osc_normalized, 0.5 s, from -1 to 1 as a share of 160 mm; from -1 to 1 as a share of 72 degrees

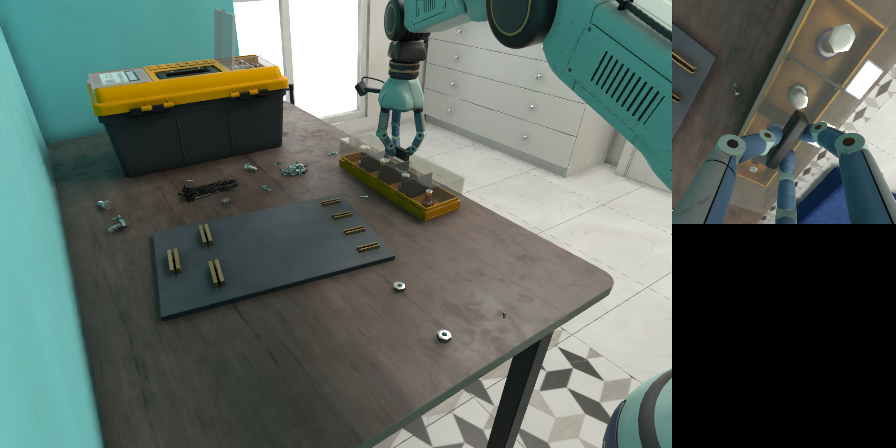R 440 -484 89, 2 5 -100, -58 -81 -5, 20, tips 0 -10 147, 17 14 147, -17 14 147. Base. Camera 210 374 453, 34 -78 -53, -92 -39 -1

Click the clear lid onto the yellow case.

[0.007, 0.018, -0.047, -0.042, 0.007, 0.000, 0.93, 0.000, 0.000, 0.000, 0.000, 0.000, 0.000, 0.000, 0.000, 0.000, 0.000, 0.000, 0.000]
